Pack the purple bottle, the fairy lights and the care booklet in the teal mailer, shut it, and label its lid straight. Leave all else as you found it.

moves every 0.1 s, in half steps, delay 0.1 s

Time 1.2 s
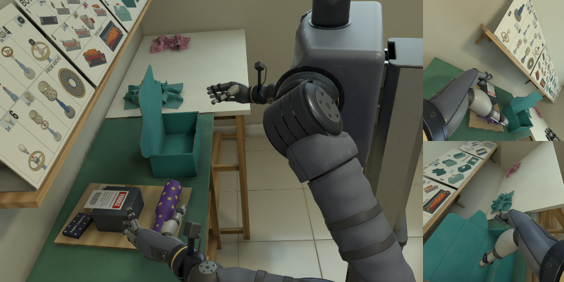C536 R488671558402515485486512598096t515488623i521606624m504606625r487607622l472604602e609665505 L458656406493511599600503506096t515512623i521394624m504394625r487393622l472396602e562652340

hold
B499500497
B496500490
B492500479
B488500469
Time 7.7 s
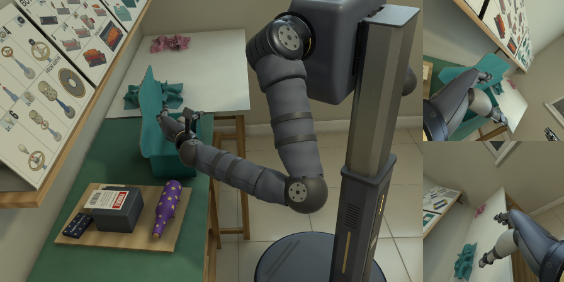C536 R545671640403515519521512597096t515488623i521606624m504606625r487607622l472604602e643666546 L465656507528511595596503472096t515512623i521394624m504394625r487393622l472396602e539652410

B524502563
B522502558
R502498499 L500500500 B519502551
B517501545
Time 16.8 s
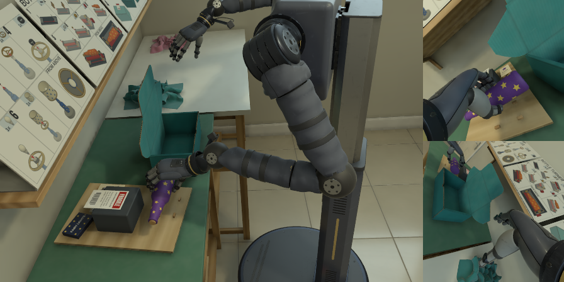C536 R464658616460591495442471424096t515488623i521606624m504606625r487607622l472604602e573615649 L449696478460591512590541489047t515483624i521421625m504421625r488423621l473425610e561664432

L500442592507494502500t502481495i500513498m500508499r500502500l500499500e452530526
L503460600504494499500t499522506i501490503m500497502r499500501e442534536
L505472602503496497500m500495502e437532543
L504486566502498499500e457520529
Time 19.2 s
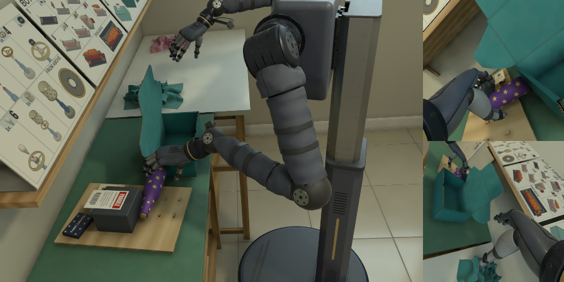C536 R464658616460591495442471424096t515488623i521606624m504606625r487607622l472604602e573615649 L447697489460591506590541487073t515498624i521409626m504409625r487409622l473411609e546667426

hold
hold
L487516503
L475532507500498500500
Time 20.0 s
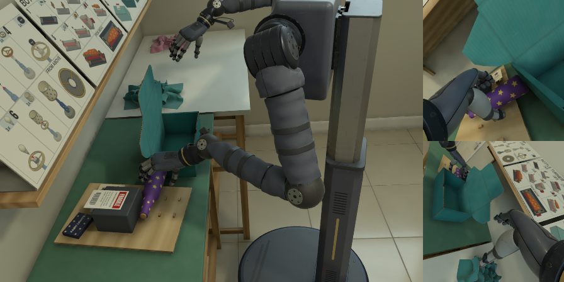C536 R464658616460591495442471424096t515488623i521606624m504606625r487607622l472604602e573615649 L441704491460591505591541488073t515498624i521409626m504409625r487409622l473411609e543670431

L483524504
L488516504t500496500i500503500m500504500r500503500l499502500
L496510501t500488500i500511500m500512500r500511500l499510500
L502504499t500488500m500512500r500511500
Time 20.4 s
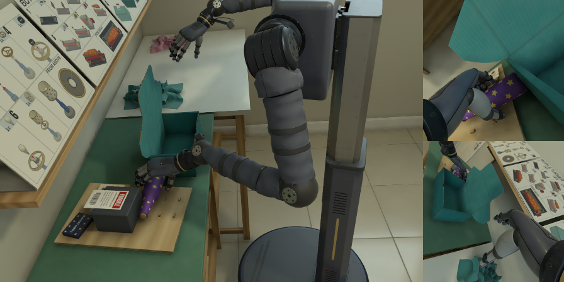C536 R464658616460591495442471424096t515488623i521606624m504606625r487607622l472604602e573615649 L437710492460591505591541488072t515497624i521410626m504410625r487410622l473412610e540671434

Lt500489500i500511500m500512500r500512500l499506499
Lt500497500i500505500m500502500r500505500
Lt500494499m500502499r500501500l500502500
Lt501475496i499510498m500505498r501503499
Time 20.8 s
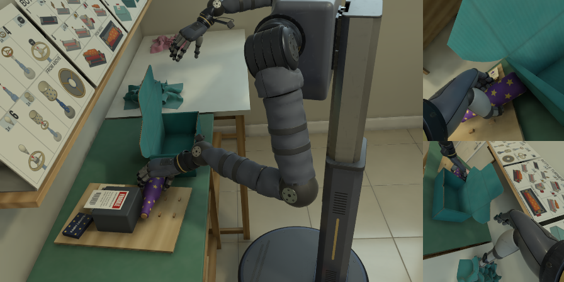C536 R464658616460591495442471424096t515488623i521606624m504606625r487607622l472604602e573615649 L437710492459591505590541488052t515488625i521421626m504421626r487422622l472422609e541671434

Lt503460489i499519496m500510497r501505499
Lt504457486i499522495m500512497r501506499
Lt503456485i500525494m500515496l500502500
Lt503458486l500503500
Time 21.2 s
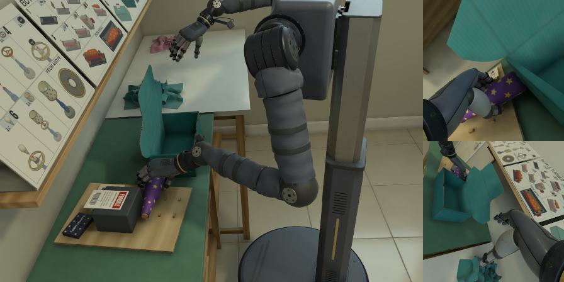C536 R464658616460591495442471424096t515488623i521606624m504606625r487607622l472604602e573615649 L437710492460591505591541488048t516485624i521421625m504421625r487422622l472423609e541671434

L500498500t502461488i500523495m501514497r500506499
L502496499t501465490i499521496m501513498r500505499
Lt500469492i499518497m501511498
L500498500t500473494i499516497m500510498r500504499
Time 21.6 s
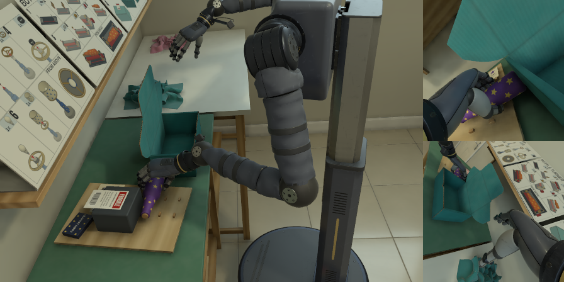C536 R464658616460591495442471424096t515488623i521606624m504606625r487607622l472604602e573615649 L438710492460591505591541488048t516485625i521421625m504421625r487422622l472425609e541671434

Lt499476495i500514498m500509498r500503500
Lt499478496i500513498m500508498
L504492499t499479496i500512498
L510482497t499477495i500513498
L518468488t500472494i500515498m501509498r501504499
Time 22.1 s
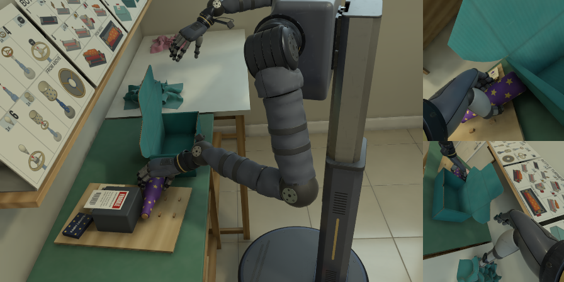C536 R464658616460591495442471424096t515488623i521606624m504606625r487607622l472604602e573615649 L438710492460591505591541488049t516486625i521421625m504422625r487422622l472426609e541671433

L527452479t500468492i500517497m501510498e514484466
L534432478t501465491i499518497m500511498e516480459
L539414484e515480465
L539408510e508494491
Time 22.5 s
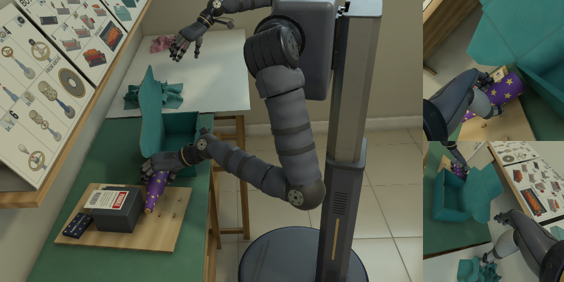C536 R464658616460591495442471424096t515488623i521606624m504606625r487607622l472604602e573615649 L443700488459591505590541488049t515486624i521422625m504422625r488422622l472426609e544668427

L533416545499498498500t500467492e493516533
L523434579499496496500t500469492i500517497e479538579
L512458601499496493500t500470493i500516497m501510498e467546606
L505478612499496493500t500472494i500515498m501509498e442540600
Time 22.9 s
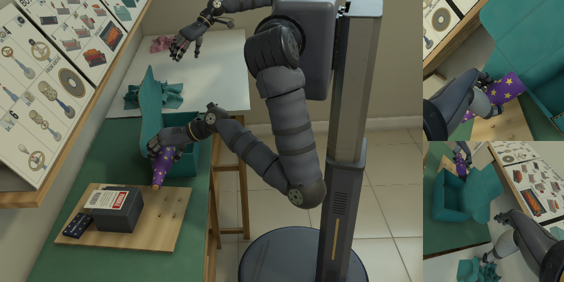C536 R464657616460591495442471424096t515488623i521606624m504606625r487607622l472604602e573615649 L450683496461592505591540489049t515486624i521422625m504422626r488422622l472426609e543670433

L500492612499496493500r500503500e416528580
L498500612501496494500t499473494i500514498e403518570
L495508612501496494500e400508570
L495514612499496493500e406500575
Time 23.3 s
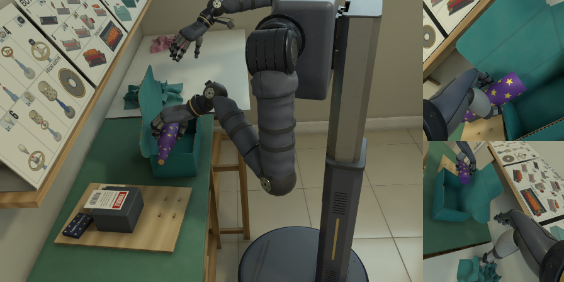C536 R464658616460591495442471424096t515488623i521606624m504606625r487607622l472604602e573615649 L451680520465594503593535492049t515486624i521422626m504422626r488422622l472426609e528677452

L494518610499496493500t500474495e436494587
L495518602501496494500i500513498l500501500e469492589
L498518587501498494500e482490576
L499516562e476490550
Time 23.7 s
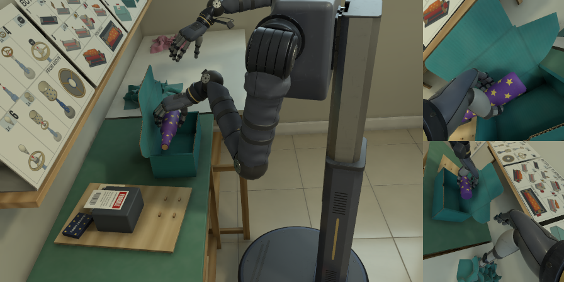C536 R464658616460591495442471424096t515488623i521606624m504606625r487607622l472604602e573615649 L449684543469595501595531496049t515486624i521422626m504422626r487422622l472426609e514676470

L497512538e474492526
L498506520502500499500t500472494i499514498e483494511
Lt501470493i499515497r500504499e493496503
hold
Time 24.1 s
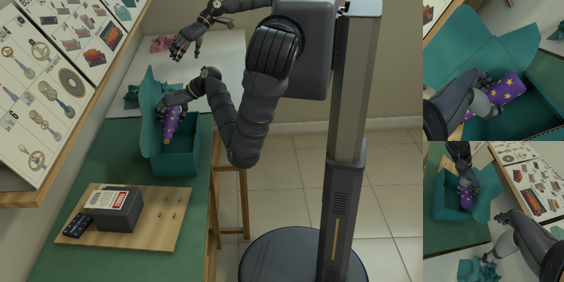C536 R464658616460591495442471424096t515488623i521606624m504606625r487607622l472604602e573615649 L449687553471596501596529496049t515486624i521422626m504422626r487422622l472426609e509674478

hold
Lt501469493m500510498
L499512498e489500493
L500536500e478498482
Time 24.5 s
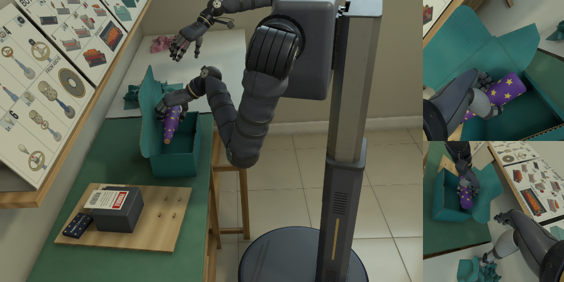C536 R464658616460591495442470424096t515488623i521606624m504606625r487607622l472604602e573615649 L449687553471596501596529496049t515486624i521422625m504422626r487422622l472426609e509674477

L500554500e487500480
L500560497t501471493e502502486
L502562499e510504490
L502562499e509502492
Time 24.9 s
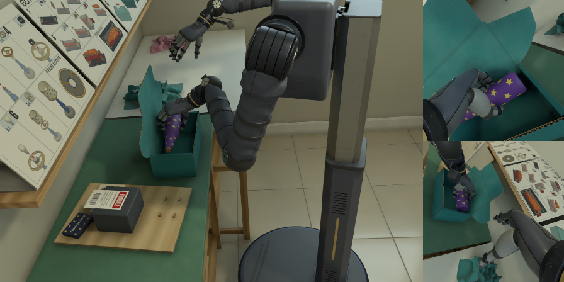C536 R464658616460591495442471424096t515488623i521606624m504606625r487607622l472604602e573615649 L449697553471596501596529496049t515486624i521422625m504422626r487422622l472426609e507674474

L502554499e506502495
L502538499
L500526500
L500518500
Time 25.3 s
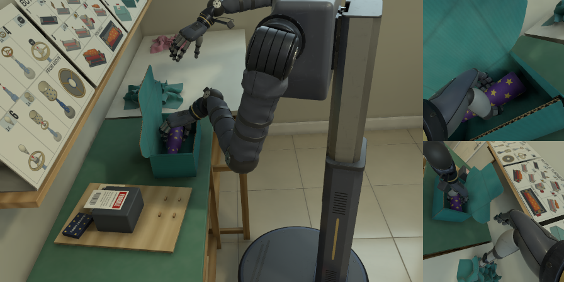C536 R464658616460591495442471424096t515488623i521606624m504606625r487607622l472604602e573615649 L449709553471596501596529496049t515486624i521422625m504422626r487422622l472426609e508675473

L502512499t500485498i500507499m500505499r500502500
Lt500500501i500501500m500501500r500501500
L500500500t500501500i500499500m500498500r500498500l500498500
Lt500502500i500497500m500497500r500497500l500496500
